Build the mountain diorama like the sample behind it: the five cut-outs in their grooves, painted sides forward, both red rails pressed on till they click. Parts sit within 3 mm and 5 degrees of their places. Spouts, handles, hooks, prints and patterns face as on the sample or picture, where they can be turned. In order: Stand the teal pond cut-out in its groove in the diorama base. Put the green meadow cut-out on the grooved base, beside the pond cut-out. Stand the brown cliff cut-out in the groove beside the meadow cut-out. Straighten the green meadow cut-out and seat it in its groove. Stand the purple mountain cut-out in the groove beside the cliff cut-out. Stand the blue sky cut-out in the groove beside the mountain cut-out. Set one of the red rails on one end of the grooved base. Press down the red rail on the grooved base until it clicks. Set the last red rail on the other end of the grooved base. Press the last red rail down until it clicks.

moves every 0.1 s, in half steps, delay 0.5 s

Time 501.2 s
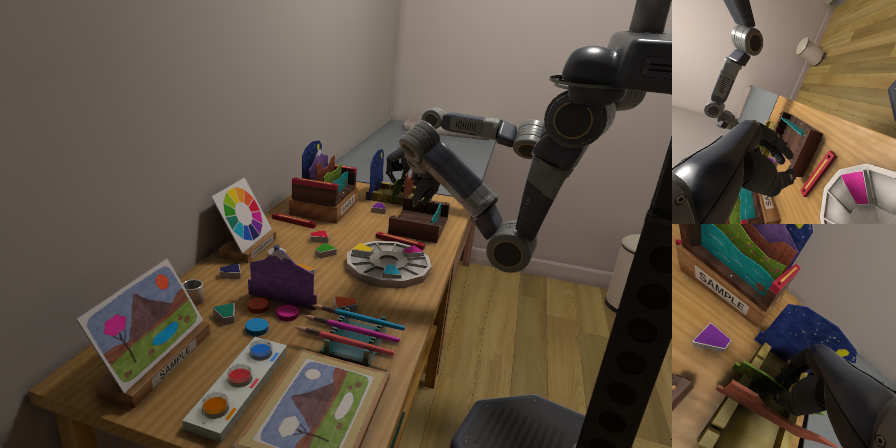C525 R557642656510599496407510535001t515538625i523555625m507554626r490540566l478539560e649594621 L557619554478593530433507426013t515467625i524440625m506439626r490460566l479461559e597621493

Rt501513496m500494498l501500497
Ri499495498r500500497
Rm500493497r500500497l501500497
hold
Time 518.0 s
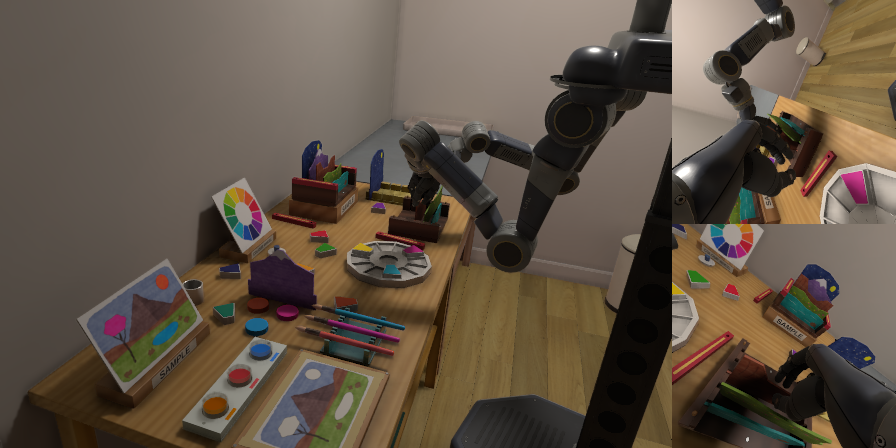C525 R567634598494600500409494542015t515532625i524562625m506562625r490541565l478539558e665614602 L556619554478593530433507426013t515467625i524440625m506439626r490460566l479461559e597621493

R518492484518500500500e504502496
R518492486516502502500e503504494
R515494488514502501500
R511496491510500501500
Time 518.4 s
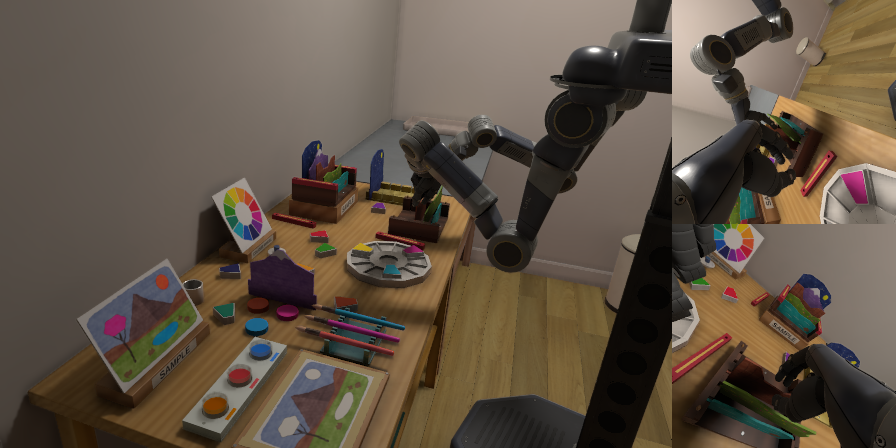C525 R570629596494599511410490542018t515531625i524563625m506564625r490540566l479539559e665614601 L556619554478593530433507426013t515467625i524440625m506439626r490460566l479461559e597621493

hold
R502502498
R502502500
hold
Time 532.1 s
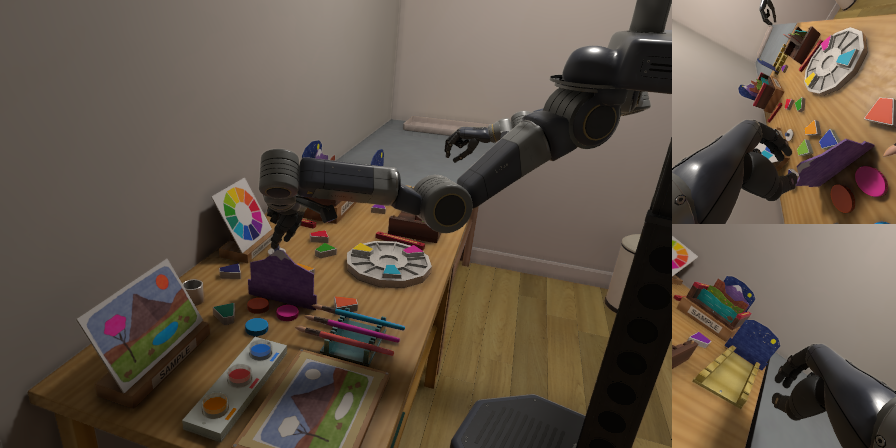C525 R600620658454587518418451530013t515533625i524561625m507561625r490541566l479539560e717562626 L473619489468593519464507407024t515473625i524434625m506434625r490460566l479461559e550587466

L502522498t500499500m500501500
L502510498
hold
hold
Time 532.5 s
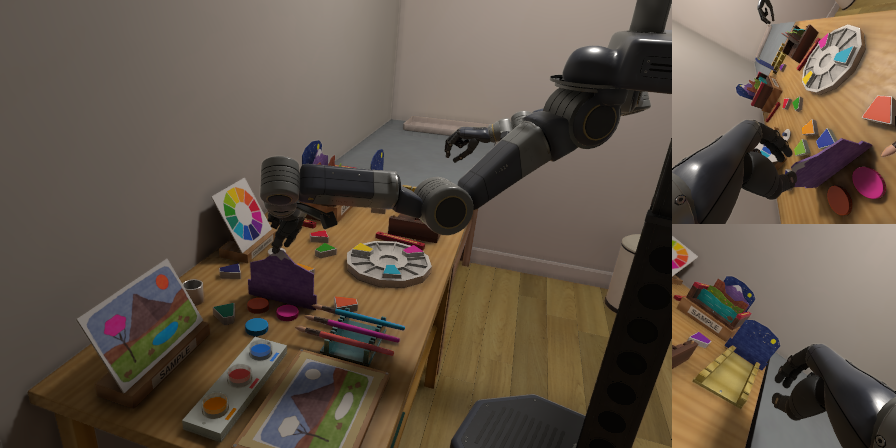C525 R600619658454587518419451530013t515533625i524561625m507561625r490541566l479539560e717562626 L474625490468593519464507407017t515469625i524437625m506437625r490460566l479461559e551589466

Lt500495500i500505500m500504500
hold
Lt500495500i500505500m500504500
Lt500495500i500505500m500505500
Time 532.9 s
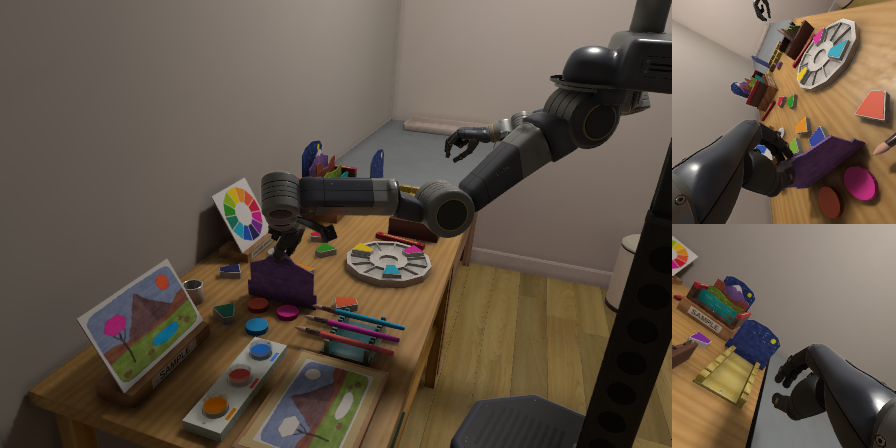C525 R600619658454587518418451530013t515533625i524561625m507561625r490541566l479539560e717562626 L474629490468593519464507407014t515467624i524439625m506438625r490460566l479461559e551589467

Lt500495500i500505500
Lt500495500i500506500m500505500
Lt500498499i500502499m500501500
Lt501492497i499504498m500502498r500500499
Lt501486495i498505497m499504497r500500497l500500497
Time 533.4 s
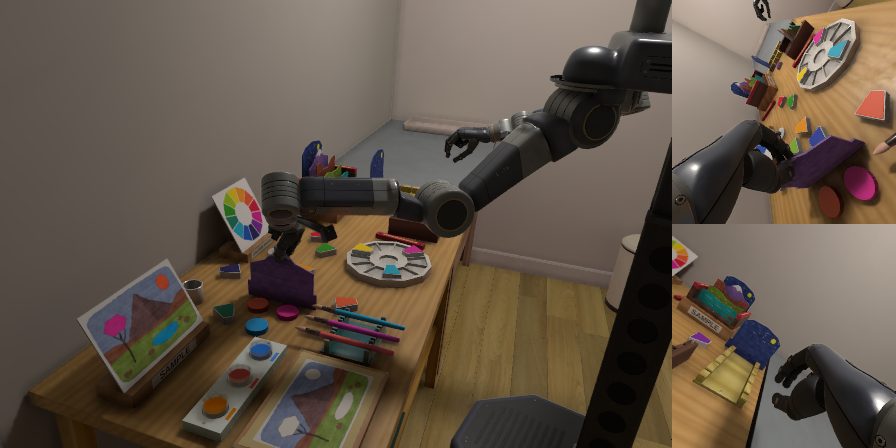C525 R600619658454587518418451530013t515533625i524561625m507561625r490541566l479539560e717562626 L474629490468593519464507407005t515462625i524444626m506442625r490460566l479461559e551589467

Lt502483493i498507497m499507496
Lt502485494m499507497r500500497
L502490500r500500497l501499498
L502476500t502486495l501499498
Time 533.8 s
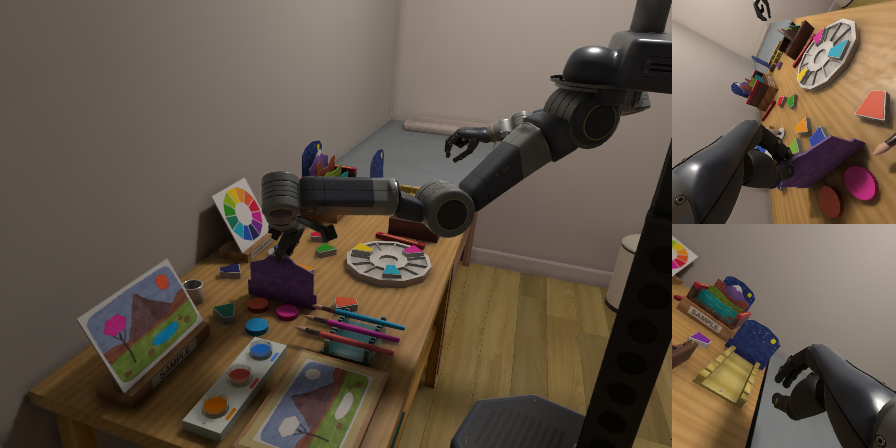C525 R600619658454587518419451530013t515533625i524561625m507561625r490541566l479539560e717562626 L474629490467593519464507407000t515461625i524447626m507445626r490460566l479461559e551589467

L507454507r500500497l501499498
L514432516500494500500
L529426533500486500500r500499497l500500498
L547434555500478502500
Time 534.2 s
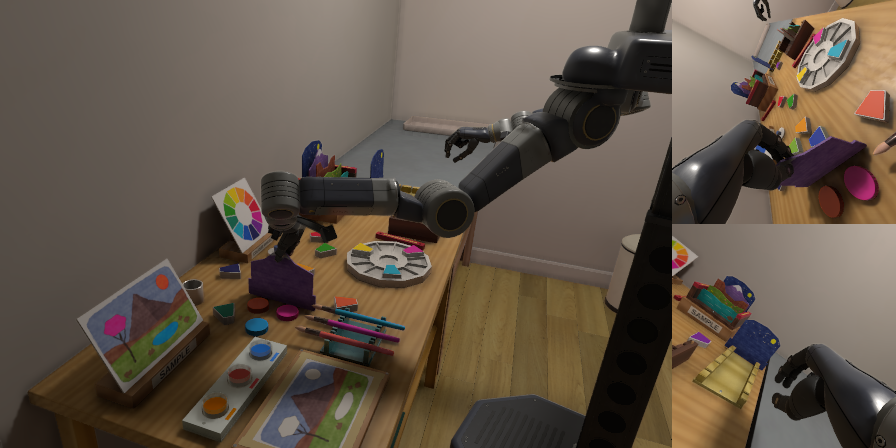C525 R600620658454587518418451530013t515533625i524561625m507561625r490541566l479539560e717562626 L474629490468593519464507407000t515459624i524447625m506445625r490460563l479461557e551589467

L561454573500472502500
L568476581500468502500r500499498l500499498
L570488586500466502500
L569492588500466500500
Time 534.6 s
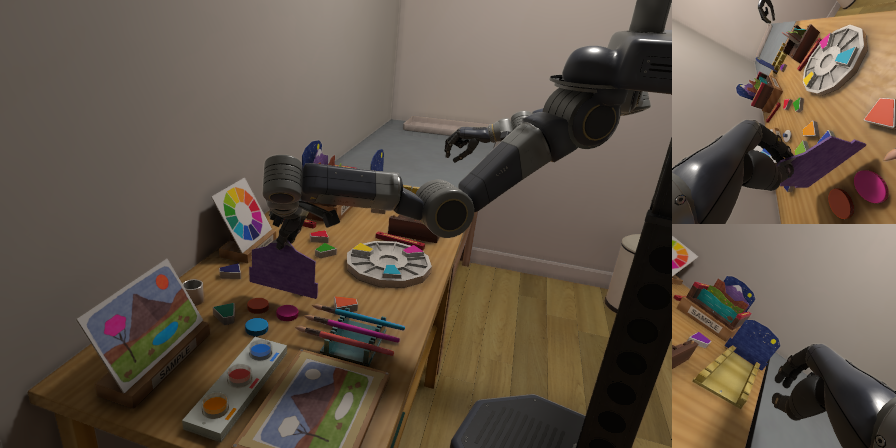C525 R600619658454587518418451530013t515533625i524561625m507561625r490541566l479539560e717562626 L475617492467592518467507406000t515459624i524447625m506445625r490460560l479459554e553592468

L568494585500466500500r500499499
L568496585500466502500
L568496585500466502500
L570494586500466502500
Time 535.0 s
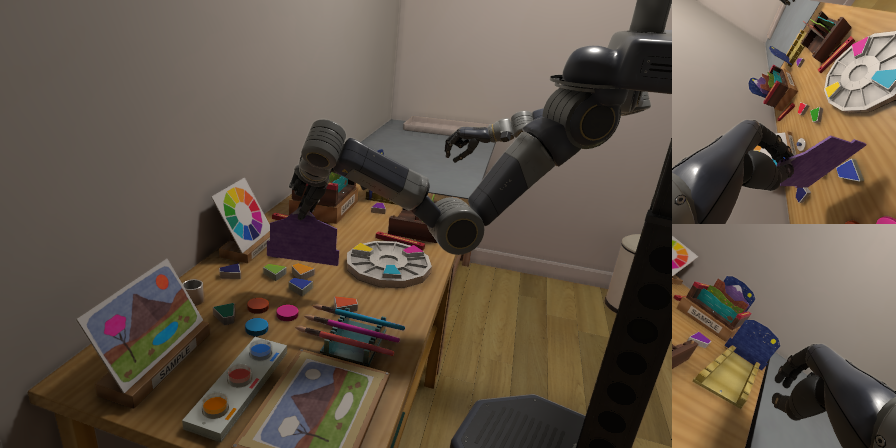C525 R600620658454587518418451530013t515533625i524561625m507561625r490541566l479539560e717562626 L488609508462592510489506401000t515459624i524447625m506445625r490459557l478459552e565606477

L568494583502466502500
L568496583502466502500
L568498583500464502500
L568496585500464502500
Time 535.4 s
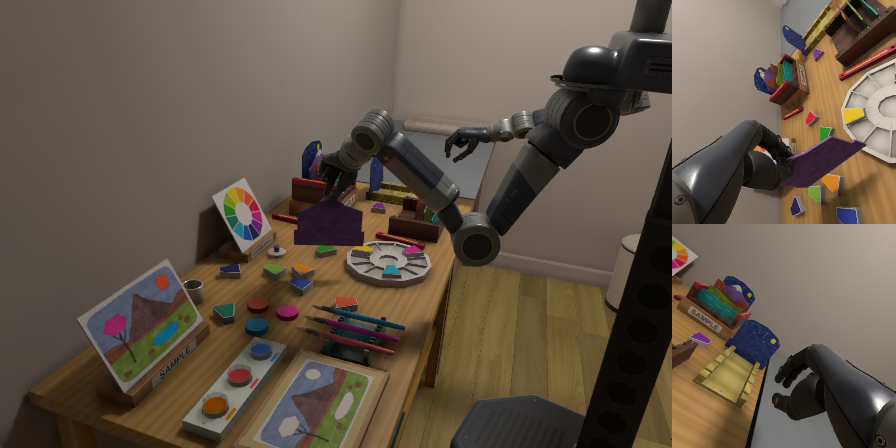C525 R600620658454587518418451530013t515533625i524561625m507561625r490541566l479539560e717562626 L503609527460592499514505401000t515459624i524447625m506445625r490458556l478458551e577614484

L566496583500466500500
L566496583500466500500e485480553
L566494583500464502500
L564494583500464502500
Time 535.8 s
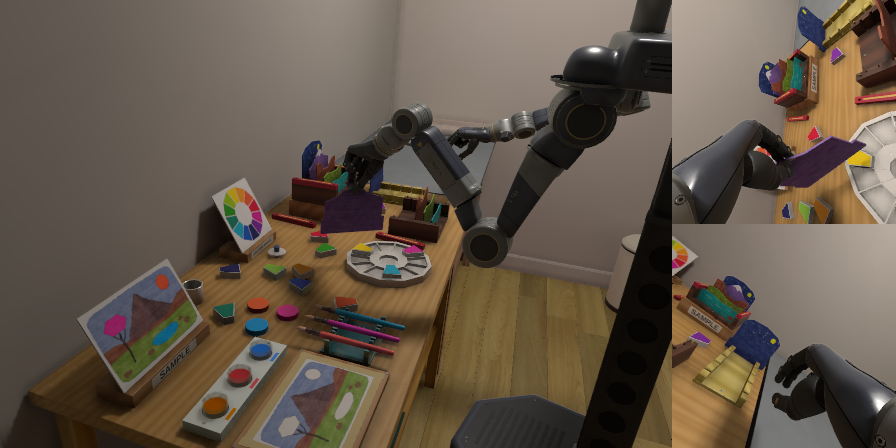C525 R600620659454587518419451530013t515533625i524561625m507561625r490541566l479539560e717562626 L518608545460591489539505408000t515459624i524447625m506445625r490458556l478458551e584617491

L566496583500464502500
L566496583500466502500
L566494583500466502500
L566494583500466500500
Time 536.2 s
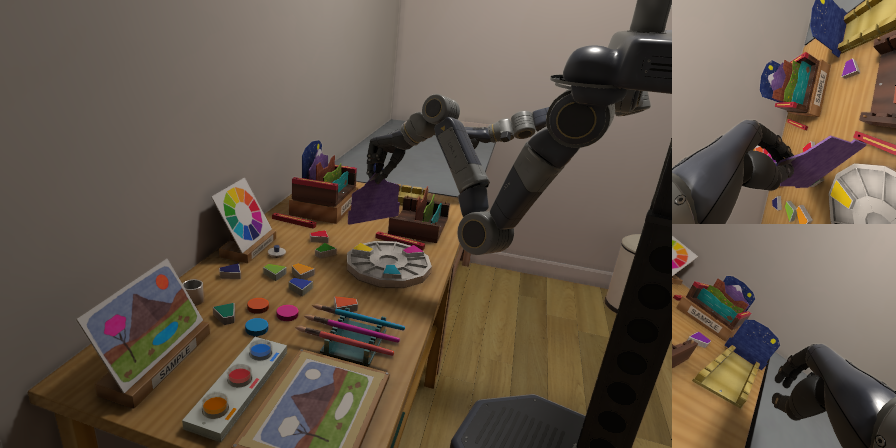C525 R600620659454587518419451531013t515533625i524561625m507561625r490541566l479539560e717562626 L532607564464591478561505421000t515459624i524447625m506445625r490458556l478458551e582613502

L562498579502466500500
L559504572502468502500
L545514553500476502500
L523524527500488500500
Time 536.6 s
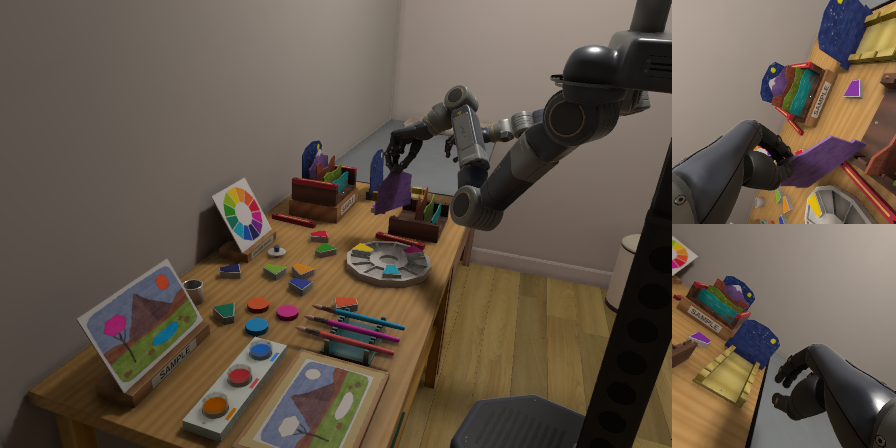C525 R600620659454587518419451531013t515533625i524561625m507561625r490541566l479539560e717562626 L547606582469590468580506440000t515459624i524447625m506445625r490458556l478458551e583604521

L507524507
L500514498
hold
L500500496
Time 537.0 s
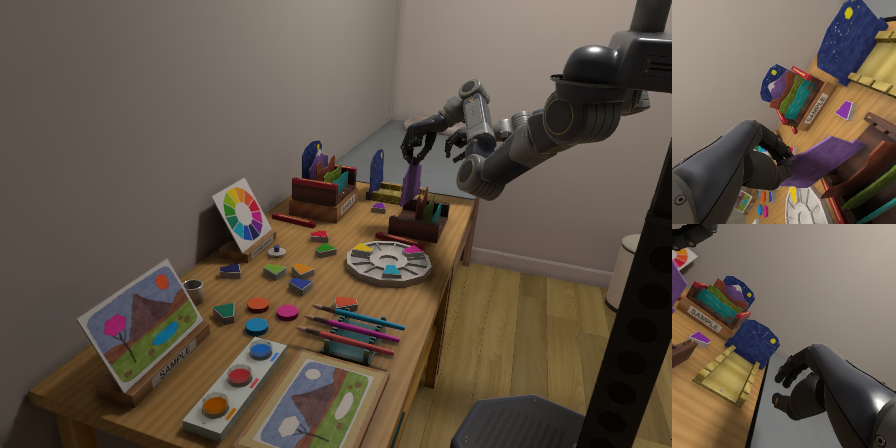C525 R600620659454587518419451531013t515533625i524561625m507561625r490541566l479539560e717562626 L561606599477589461592507461000t515459624i524447625m506445625r490458556l478458551e591592538

hold
hold
hold
hold
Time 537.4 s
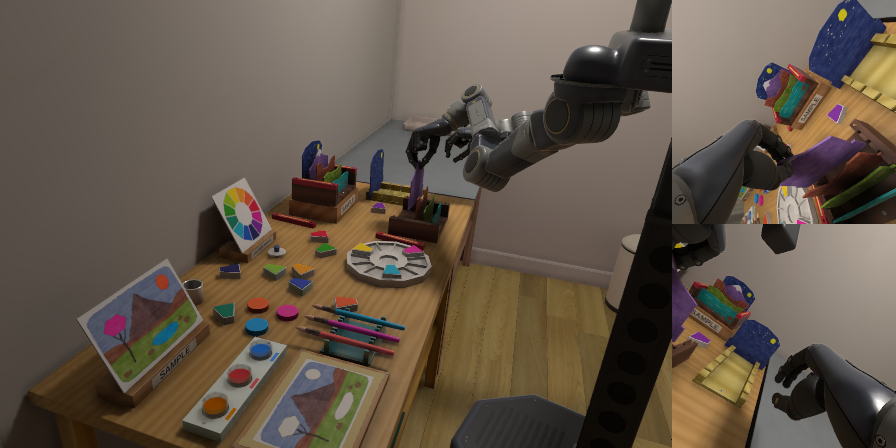C525 R600620658454587518419451530013t515533625i524561625m507561625r490541566l479539560e717562626 L562611601478589461593507464000t515459624i524447625m506445625r490458556l478458551e592593538

hold
hold
L498498496
L499498494
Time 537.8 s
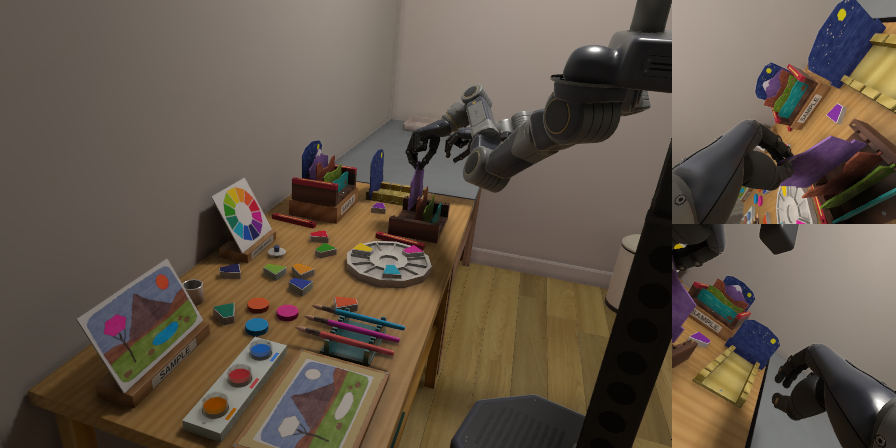C525 R600620659454587518419451530013t515533625i524561625m507561625r490541566l479539560e717562626 L562611601478589461593507464000t515459624i524447625m506445625r490458556l478458551e592593538

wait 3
L500506498502496502500
L498512500501492506500
L500516500502494504500i498508497r499499499
L500516498
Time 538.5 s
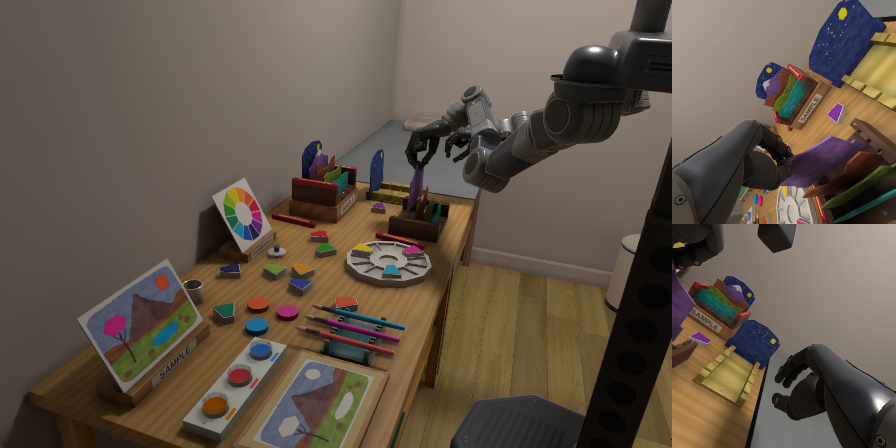C525 R600620659454587518419451530013t515533625i524561625m507561625r490541566l479539560e717562626 L562611601478589461593507464000t515459624i524447625m506445625r490458556l478458551e592593538

L500518496
L500516498
L502510500
L502504500
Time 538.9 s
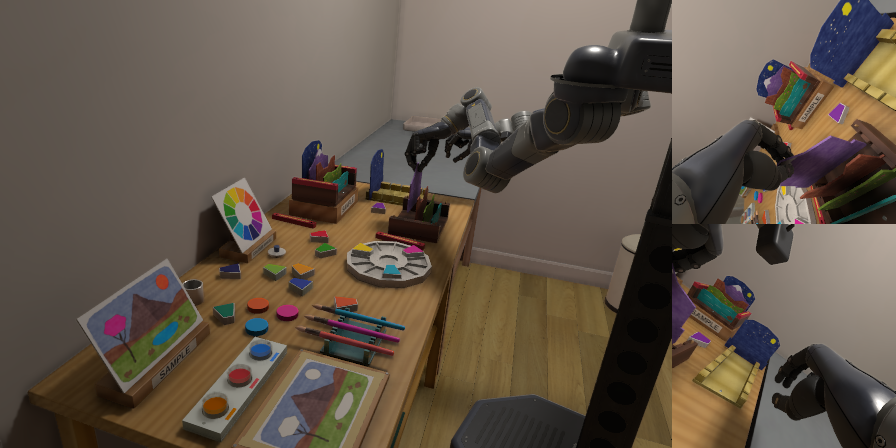C525 R600620659454587518419451531013t515533625i524561625m507561625r490541566l479539560e717562626 L562613601477589461594510467000t515459624i524447625m506445625r490458556l478458551e593593538

L501504494506500499500
L497508488510500497500
L495510485510500497500
L495512487508500497500
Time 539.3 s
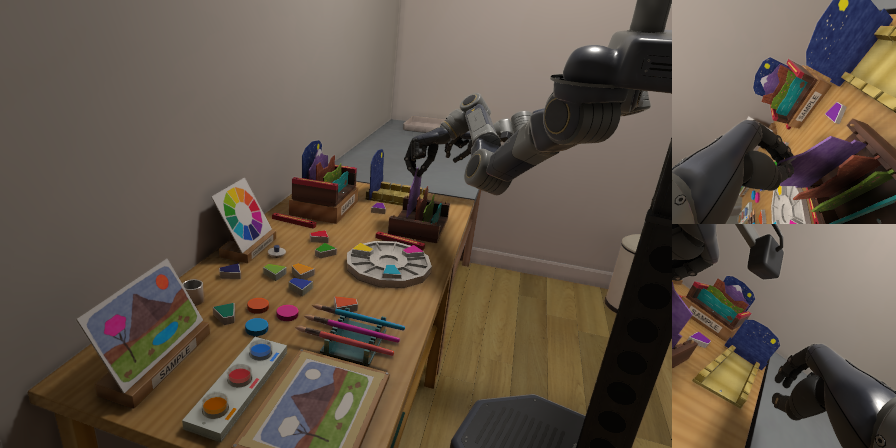C525 R600620659454587518419451530013t515533625i524561625m507561625r490541566l479539560e717562626 L562617602477589461594509467000t515459624i524447625m506445625r490457556l478458551e593594537

hold
L501502494
hold
hold
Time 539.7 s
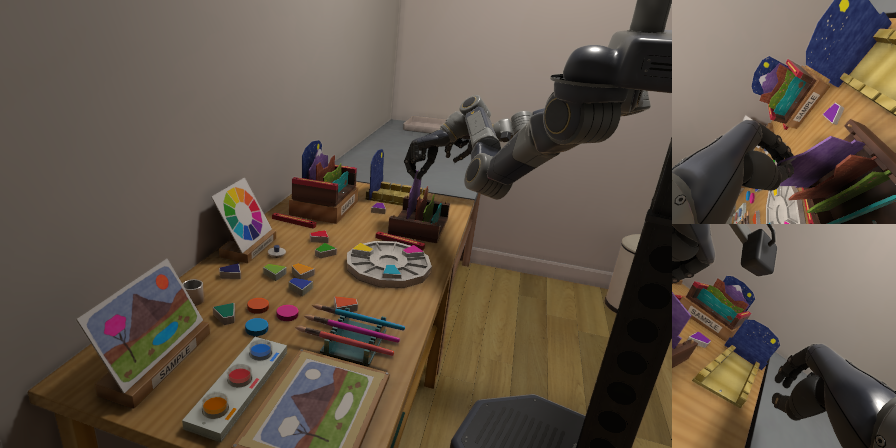C525 R600620659454587518419451530013t515533625i524561625m507561625r490541566l479539560e717562626 L562618600479592466594510468000t515459624i524447625m506445625r490457556l478458551e593597534

L500518498
L500536498t501489497i498506498m500505498
L500532496t500496499i499502499m500502499
L500514496t500501500i500499500m500499500
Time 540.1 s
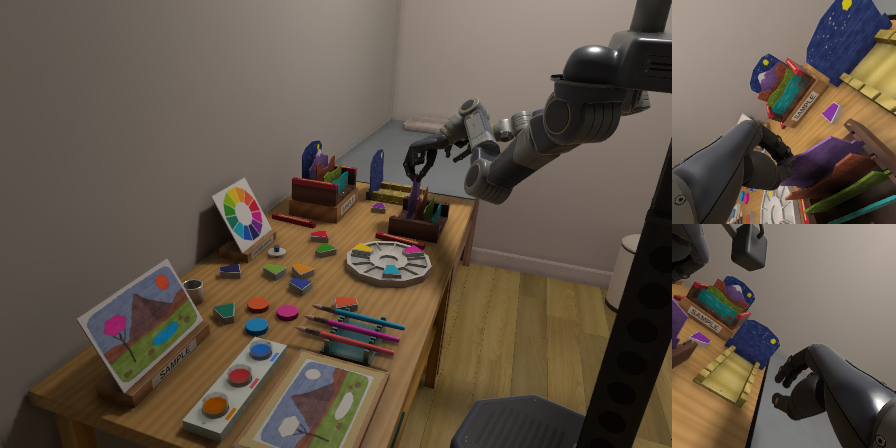C525 R600620659454587517419451531013t515533625i524561625m507561625r490541566l479539560e717562626 L561620600480592467594510468000t515459624i524447625m506445625r490457556l478458551e592599533

L500504498t500502500i500498500m500498500
Lt500503500i500497500m500496500
Lt500504500i500496500m500496500
Lt500505500i500495500m500496500r500501504l500501502
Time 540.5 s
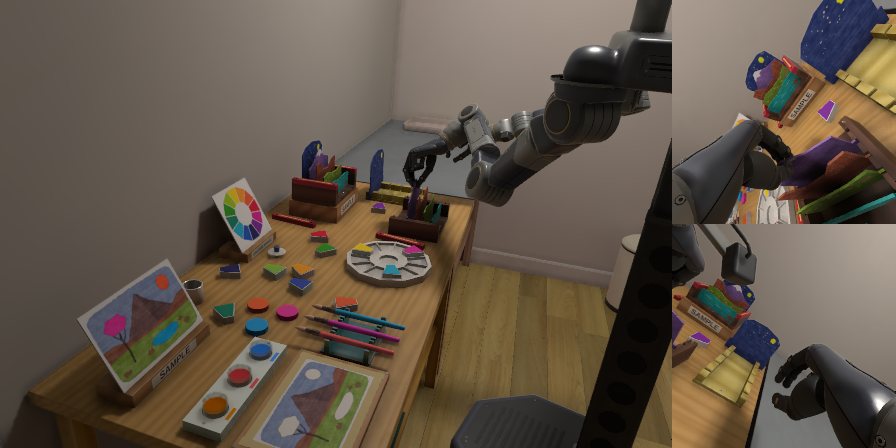C525 R600620659454587518419451531013t515533625i524561625m507561625r490541566l479539560e717562626 L561625600480592467594509468000t515460625i523446626m506445625r490457556l478458551e593600532

Lr500501503l501502505
Lr500502507l500501504
Lt501501500r500501504
Ll501502503
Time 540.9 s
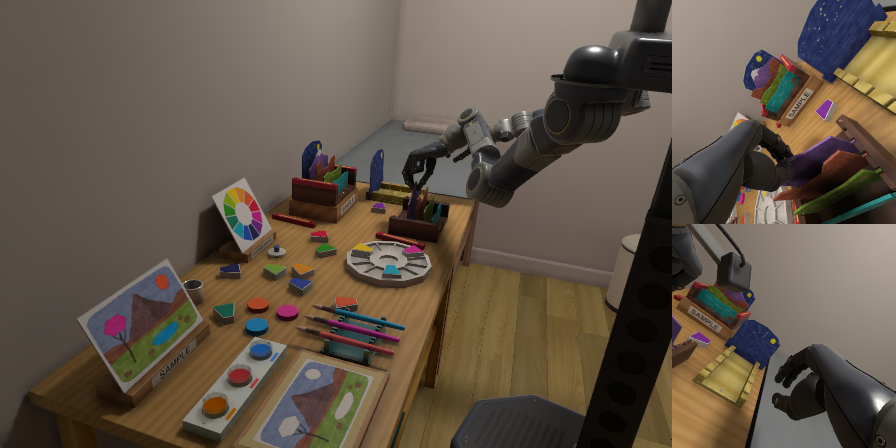C525 R600620659454587518419451530013t515533625i524561625m507561625r490541566l479539560e717562626 L561626600480592467594510468006t514463625i523443626m506442625r490457556l478458551e593600532

Lr500500502l501502503
Re500512496 Lr500500502l501501503
Lr500500502
Re503516494 Lr500500502
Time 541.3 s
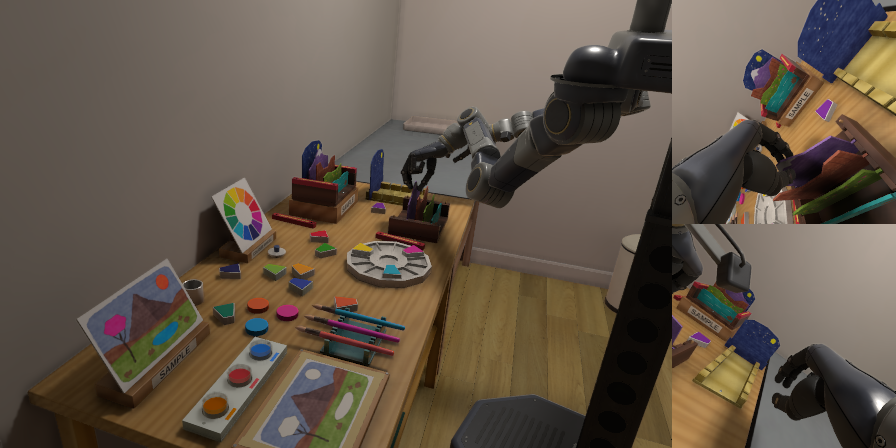C525 R600620659454587518419451530013t515533625i524561625m507561625r490541566l479539560e717562626 L561626600480592467594510468012t514467625i523440626m506439625r490459562l478460555e593600532

Lr500500502l500500501
Re501518494
Re501526490
Re504536484
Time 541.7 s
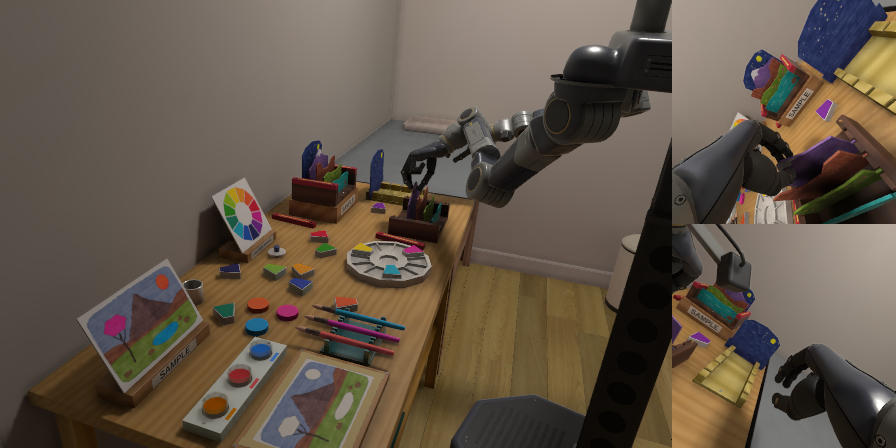C525 R600620659454587517419451531013t515533625i524561625m507561625r490541566l479539560e717564625 L561626600480592467594510468012t515467625i523440626m506439625r490460564l479461559e593600532

Re502548476
Re499566468
Re492580459
R498498496e485588452
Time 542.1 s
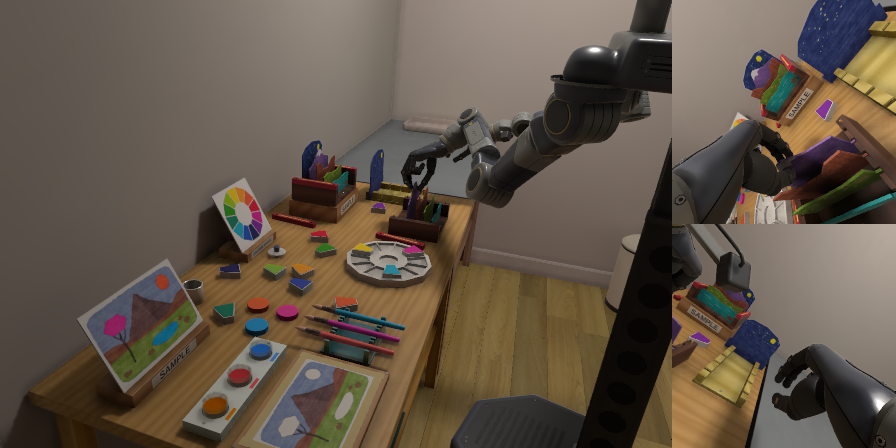C525 R600620659454587517419451531013t515533625i524561625m507561625r490541566l479539560e718569623 L561626600480592467594509468012t515467625i523440626m506439625r490460566l478461559e593600532

Re473588447
Re474568455
hold
hold
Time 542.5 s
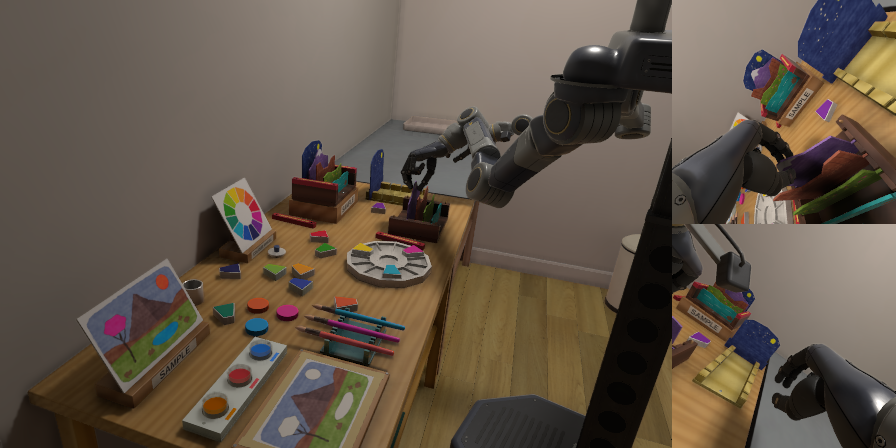C525 R600620659454587517419451531013t515533625i524561625m507561625r490541566l479539560e718582616 L561626600480592467594509468012t515467625i523440626m506439625r490460566l478461560e593601532

R502498498
hold
Rt500498500i500502500m500502500 L500498496
R490496497t500494500i500506500m500505500 L500488496
